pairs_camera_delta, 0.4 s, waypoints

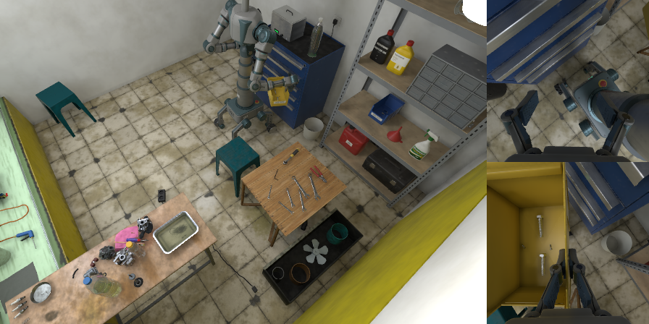R 374 -620 2295, -10 10 99, 99 -7 10, 2. L 109 -934 2488, 48 49 73, -7 85 -53, 96. Base. Camera 2302, 0 -54 -84

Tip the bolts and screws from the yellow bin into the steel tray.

R: position x=-1 y=+0 z=-1 rotation rx=+0.1 ry=+0.0 rz=+0.1 grip=-2 | L: position x=+0 y=+0 z=-1 | base forward=-56 left=-2 turn_left=-0.7
